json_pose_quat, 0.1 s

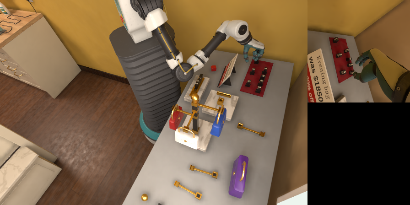R 441 -399 190, -6 -19 -98, 99 -17 -3, 27, tips 15 26 124, 23 68 126, 6 68 125, -10 40 66, -21 39 60. Base. Camera -201 -968 930, 8 61 -79, 91 -36 -19
{"arm": {"position": [0.441, -0.399, 0.190], "rotation": [0.051, 0.760, 0.642, -0.084], "gripper": 0.027, "thumb": [0.015, 0.026, 0.124], "index": [0.023, 0.068, 0.126], "middle": [0.006, 0.068, 0.125], "ring": [-0.010, 0.040, 0.066], "little": [-0.021, 0.039, 0.060]}, "base": [0.000, 0.000, 0.000]}

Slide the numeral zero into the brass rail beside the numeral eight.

{"arm": {"position": [0.445, -0.400, 0.185], "rotation": [0.050, 0.751, 0.652, -0.087], "gripper": 0.023, "thumb": [0.015, 0.028, 0.124], "index": [0.023, 0.065, 0.126], "middle": [0.006, 0.067, 0.125], "little": [-0.022, 0.039, 0.059]}}
